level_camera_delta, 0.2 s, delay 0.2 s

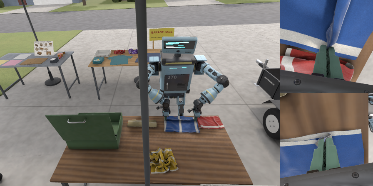R 212 1228 1319, 0 100 1, 4 -1 100, 2. L 513 1227 1289, 1 100 1, 6 -1 100, 3. Base. Camera 1265, -3 56 83, 100 5 0

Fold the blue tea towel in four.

R500506504500500500498 L502507500500500500499 B500500500
